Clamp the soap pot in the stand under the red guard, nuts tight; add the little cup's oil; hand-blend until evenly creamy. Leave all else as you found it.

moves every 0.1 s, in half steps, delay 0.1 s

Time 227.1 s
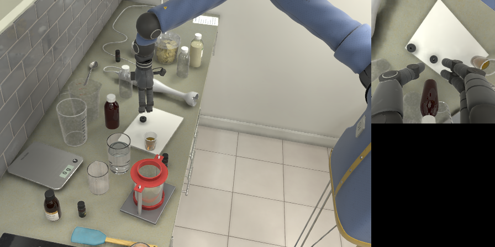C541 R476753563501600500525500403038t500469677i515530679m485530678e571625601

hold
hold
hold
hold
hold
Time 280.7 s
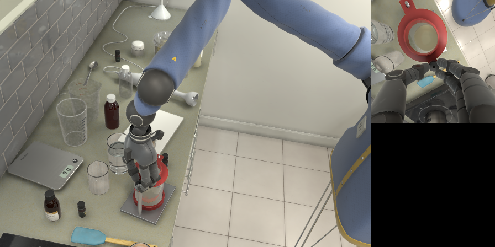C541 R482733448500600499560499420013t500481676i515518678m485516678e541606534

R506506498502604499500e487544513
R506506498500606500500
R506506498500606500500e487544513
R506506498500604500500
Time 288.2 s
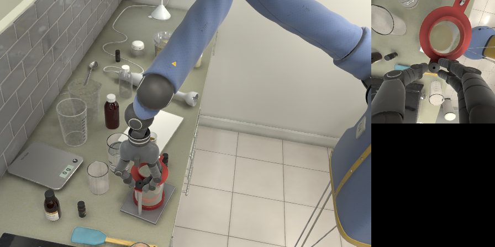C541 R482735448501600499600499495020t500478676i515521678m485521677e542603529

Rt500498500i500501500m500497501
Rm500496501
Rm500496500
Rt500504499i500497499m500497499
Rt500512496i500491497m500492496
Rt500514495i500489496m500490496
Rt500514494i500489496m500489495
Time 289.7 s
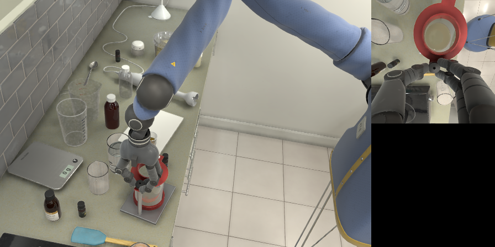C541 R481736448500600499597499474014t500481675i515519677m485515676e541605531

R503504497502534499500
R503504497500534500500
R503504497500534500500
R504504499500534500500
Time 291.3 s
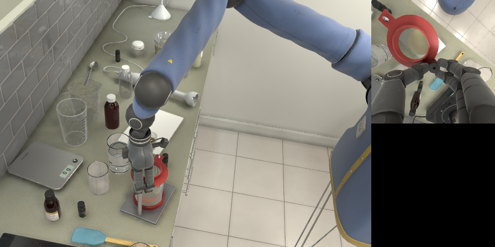C541 R482736448500600499535499406014t500481675i515519677m485515676e538615537

hold
R503498495m500481493
R503494495t500520492i500484494m500486495
R503494495t500507497i500494498m500495498
Rt500499500i500501500m500500499
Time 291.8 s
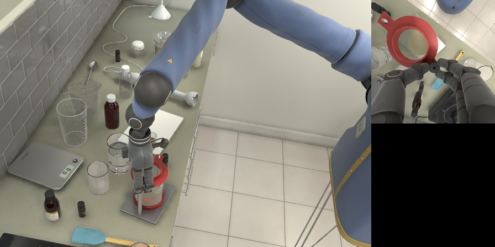C541 R482736448500600499533499406014t500480675i515519677m485515677e538616537

Rt500498500i500502500m500502500
Ri500503500m500502500
R503496497i500502500
Rt500500499
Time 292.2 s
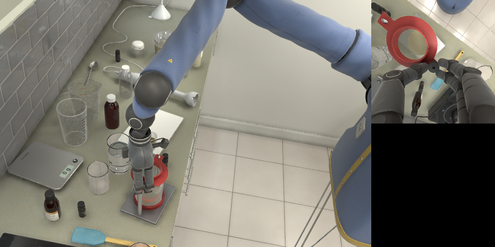C541 R482735448500600499533499406020t500477676i515521677m485518677e538615537

Rm500501499
Rt500501499
R503494497
R503492497
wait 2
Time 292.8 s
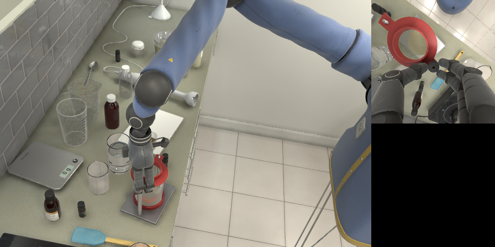C541 R482735448500600499533499406021t500476675i515522677m485519676e538615537

hold
R500498497500460500500t500497502i500497501m500499502
R499496496500418500500t500496502e505472481
R502496496501400502500
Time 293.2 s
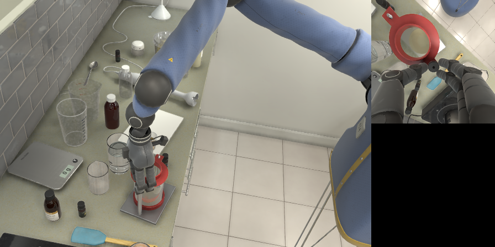C541 R482735448500600499551499414022t500475676i515521678m485519677e538614536

R502496496501400502500i500501500m500496500
R500498497500398500500i500500499m500495500e508468475
R499498498500398500500i500501500m500495500
R500498497500400500500t500503499i500496499m500499499
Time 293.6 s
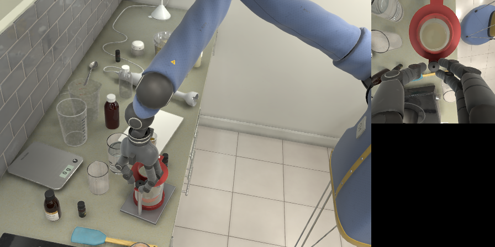C541 R482734448501600499596499471023t500473677i515522678m485516678e541606531

R502498499500400500500t500506498i500494498m500498498e510464471
R502496499500398500500t500509498i500491498m500496498
R502496499501398502500t500507498i500492498
R500496497500400503500
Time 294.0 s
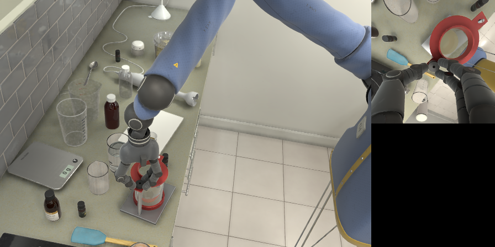C541 R482735447501600500590499543017t500478675i515520678m485515677e543598525

R500496497498400501500e514466466
R500498497500398500500m500496498
R502498496500404500500
R502502496500440500500
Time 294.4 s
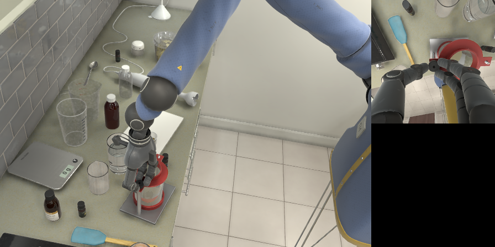C541 R482735447501600501538499592016t500478675i515520678m485515678e547589518

R499506496498484501500i500493498e490520510
R499506496498538501500e476548537
R499506498500582500500
R497506497500604500500
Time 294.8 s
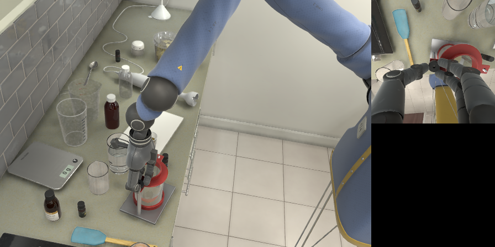C541 R482735447501600500539500592016t500479675i515519678m485515677e546591519

R497504497500608500500
R499504498500608500500
R502506499500608500500i500495499e483550529
R500506500500608500500
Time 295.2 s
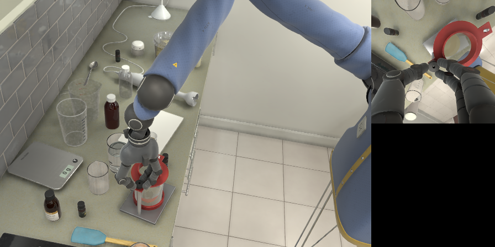C541 R482735447501600500592499539016t500478675i515518678m485515677e542600527

R502504499500606500500
R503504500500600500500e486546524
R503504500500594500500e490534516
R503504500500596500500e492526509
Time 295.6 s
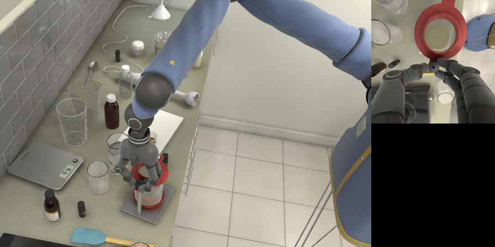C541 R481735448501600499595499468016t500478675i515518678m485514677e540608532

R506504501500602500500
R506504501500606500500
R506506501500604500500e489544514
R506504501502602499500m500498500
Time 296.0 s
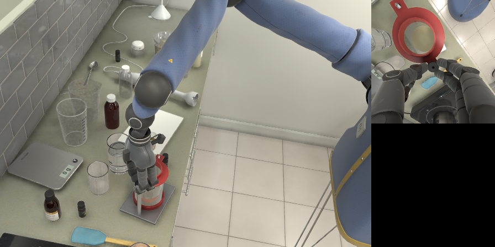C541 R481735448500600499550499413016t500477675i515518678m485514677e538614536

R507504499502602499500
R509506498500604500500e489544512
R509506498500604500500e490540510
R507504497500602500500e491540508
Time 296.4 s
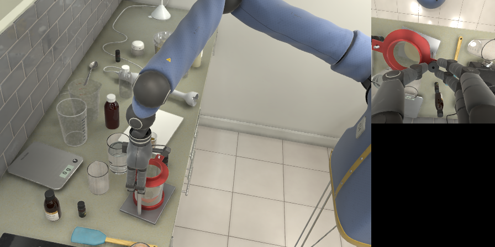C541 R482735448499600499480499402016t500478675i515518678m485514677e537621539

R507506497499602498500e490542503
R506506495499592498500
R505506496500556500500
R505504496500522500500
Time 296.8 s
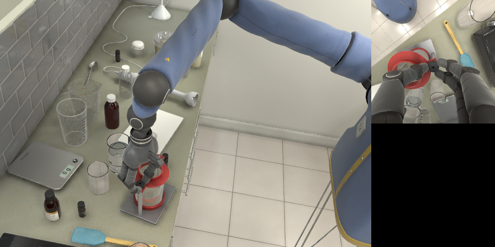C541 R482735448499600500424499435016t500477675i515518678m485514677e536627540

hold
hold
R503500497e499498496
R502496496500496500500e504476492
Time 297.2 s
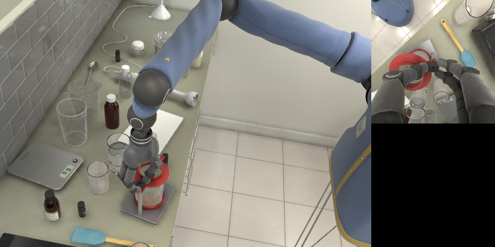C541 R482735448499600500422499437016t500477675i515518678m485514677e536628540

R502494496500464500500e507458487
R503496497500430500500
R503496497500410500500e507470489
R502496499500404500500
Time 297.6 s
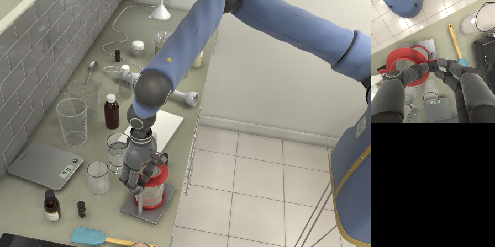C541 R482735448500600500447499415015t500478675i515518678m485515677e537620538

R499498498500400500500i500495498e506470485
R499498498500400500500t500502500i500495498
R499496498500402500500t500504499
R499498498500408500500i500494498
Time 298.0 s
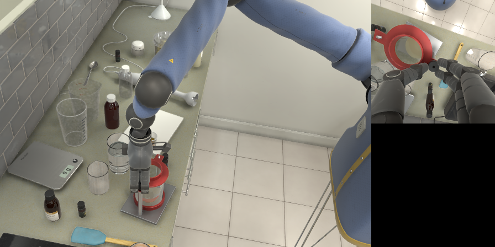C541 R482735448500600500516500401017t500478676i515519678m485515678e538613536

R499498498498410501500
R500498500498404501500
R499498498501398502500
R499498498501396502500m500495498
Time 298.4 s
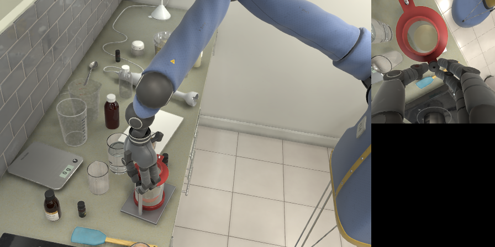C541 R482735448501600499575499434016t500479675i515520678m485516678e540608533

R500498497500396500500
R499496498500396500500e512464470
R500498497500396500500
R500498497500394503500
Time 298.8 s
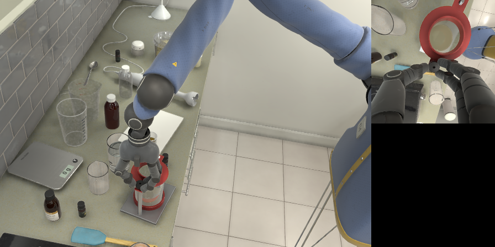C541 R482735447501600500600499504016t500478676i515519678m485515678e542601528

R500496497500394503500e514462466
R500498497500396500500m500496499
R500498497500396500500
R502498496498396501500e516466459
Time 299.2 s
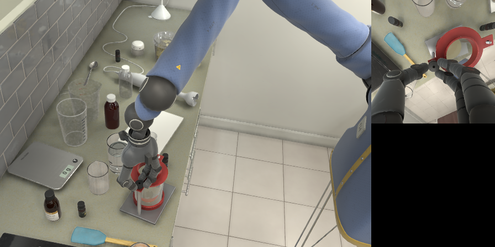C541 R482735447501600500569499572016t500478676i515519678m485515678e545592520

R503498497498404501500
R502504496500440500500e502494483
R499508496500488500500e484526513
R499508496498540501500e476546537
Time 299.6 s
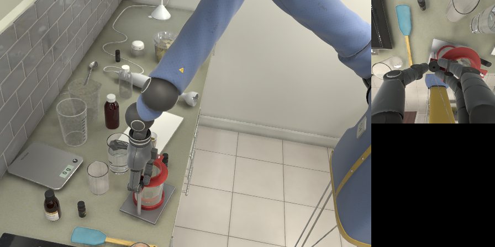C541 R482735447501600501521499598016t500479675i515519678m485515678e549586513

R500506497498578501500
R499506498500596500500
R499506498502598499500
R500506497500600500500
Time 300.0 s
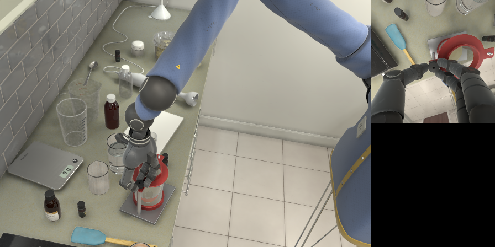C541 R482735447501600500568500573016t500478675i515518677m485515678e545593521

R500508497500600500500e481548531
R502508499500600500500e483546527
R502506499500590500500
R502506499500556500500
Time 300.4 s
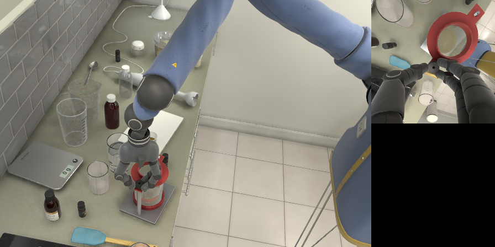C541 R482735448501600500599499512016t500478675i515518678m485515677e542601527

R502506499500522500500
hold
hold
R502492499t500503499i500496499m500497499
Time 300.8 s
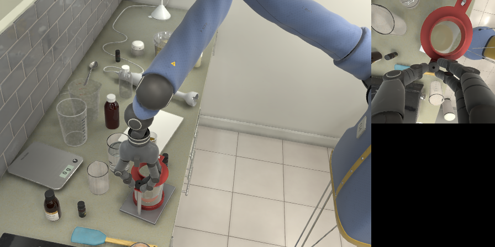C541 R481735448501600499600499496016t500478675i515518678m485515677e541604530

R502482499t500501500i500499500m500499500
R503484497t500499500i500501500m500501500
Rt500498500i500502499m500502499
R504492499t500496500i500503499m500503499
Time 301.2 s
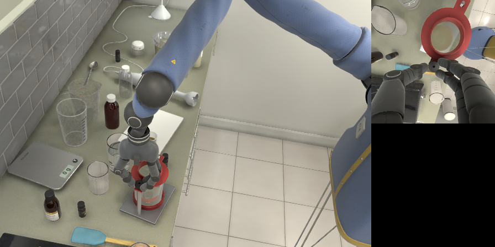C541 R481733448501600499600499496018t500477676i515520678m485516678e541603530

Rt500498500i500504500m500504500
Rm500507500
Rt500499501m500506501
Ri500502500
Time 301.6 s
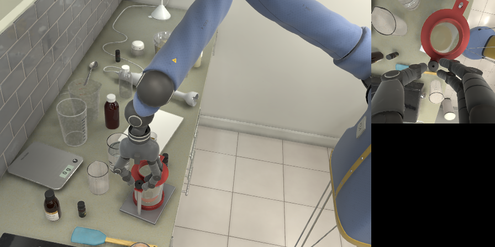C541 R482733448501600499600499495025t500475676i515523678m485521677e542603530

hold
hold
Rm500501500
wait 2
R500496497
hold
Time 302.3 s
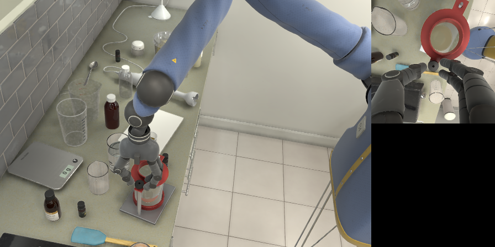C541 R482733448501600499600499495029t500474677i515525678m485525678e542603530

R500506497
R500516497t500504500i500496500m500496500
R500514497t500505500m500495500
Rt500505500i500495500m500495500
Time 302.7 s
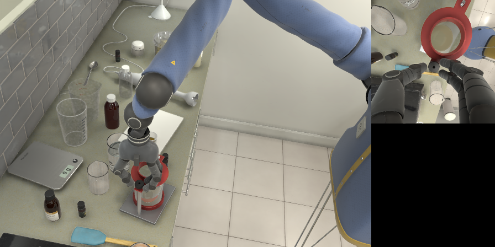C541 R481735448501600499600499495026t500475677i515524678m485524678e541604530

R503498497t500505500i500495500m500495500
Rt500502500i500499500m500495500
Rt500500499i500501500m500495500
Rt500502500i500499500m500499500
Rt500513495i500490497m500492497
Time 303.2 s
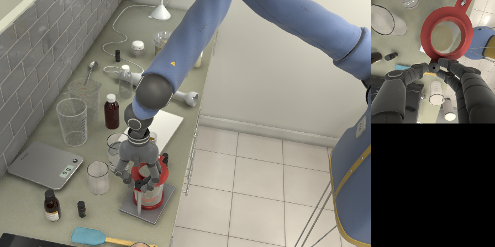C541 R481735448501600499600499495019t500478677i515521678m485518679e541604530

Rt500523491i500483494m500485494
Rt500521491i500485495m500486494
Rt500522490i500484494m500485493
R503500497t500524489i500482493m500483493
R503504497501502502500t500526488i500480492m500482492
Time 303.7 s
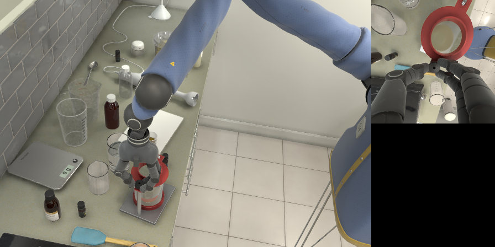C541 R481735448501600499600499495014t500480676i515519678m485516678e541604530

R503506497500510500500t500528486i500478491m500480491
R503506497500520500500t500529485i500477490m500479490
R503506497500528500500m500480491
R503506497500532500500
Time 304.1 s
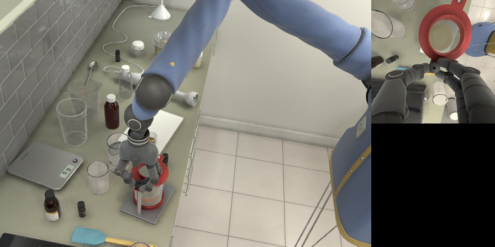C541 R481736448500600499599500486013t500481676i515519677m485515677e540606531

R503504497500534500500e494516502
R504504499500534500500
R503506497500534500500
R503506497500534500500
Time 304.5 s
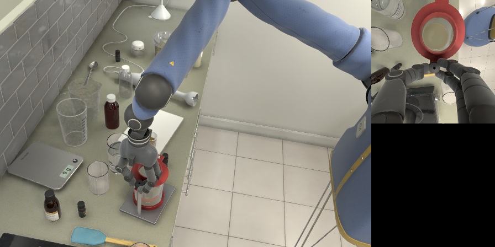C541 R481736448500600499593500463013t500481676i515519677m485515677e540608532

R503504497500534500500
R505504496500534500500
R505506496502534499500
R505506496502534499500
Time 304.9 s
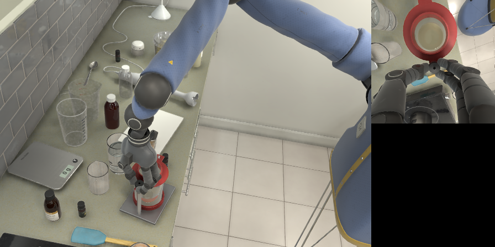C541 R481736448500600499581499441013t500481676i515519677m485515677e539611534

R505504496500534500500
R505504496500534500500
R505504496500534500500e495516504
R505504496500534500500
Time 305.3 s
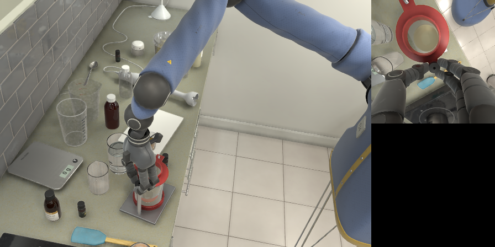C541 R481736448500600499564499423013t500481676i515519677m485515677e538614535

R505504496500534500500
R505504496500534500500
R505506496500534500500
R505504496500532500500
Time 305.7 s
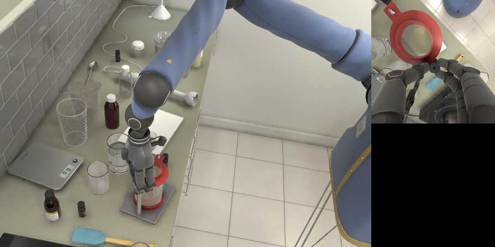C541 R481736448500600499544499410013t500481676i515519677m485515677e538616536

R503504495500520500500
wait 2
R503500495
R503494495t500522490i500483493m500485494
R503494495t500508497i500494498m500495498
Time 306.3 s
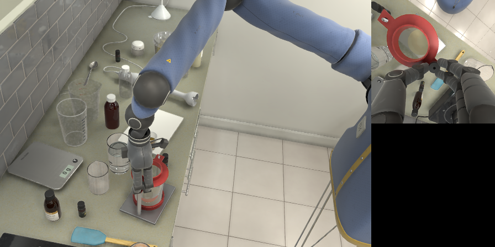C541 R481736448500600499533499406013t500481676i515519677m485515677e537618537

Rt500499500i500501500m500501500
Rt500498500i500502500m500502500
Rt500498500i500503500m500503500
Rt500498500i500504500m500503500
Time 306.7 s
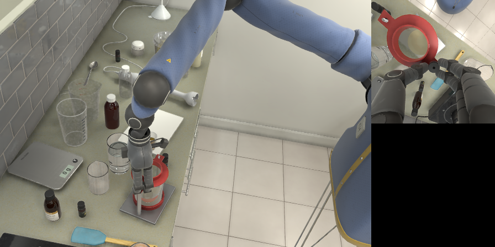C541 R481735448500600499533499406018t500478677i515520678m485517677e538618537

Rt500498499m500503500
Ri500501500
hold
Rm500502500
Ri500501500m500503500
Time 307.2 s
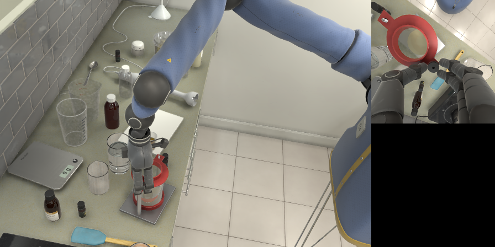C541 R481735448500600499533499406024t500475676i515523678m485521677e538617537

R503494497t500500501
R503492497t500499501m500503501
hold
hold
hold
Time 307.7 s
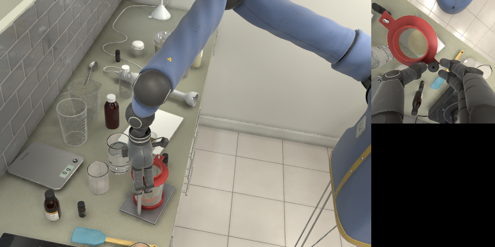C541 R482735448500600499533499406027t500474677i515524678m485524678e538617538

R500498497500460500500t500505500i500496500m500495500e502484486
R500498497500418500500
R502496496501400502500t500505500m500494500
R502498496501400502500t500501500i500496501m500494500e507468477
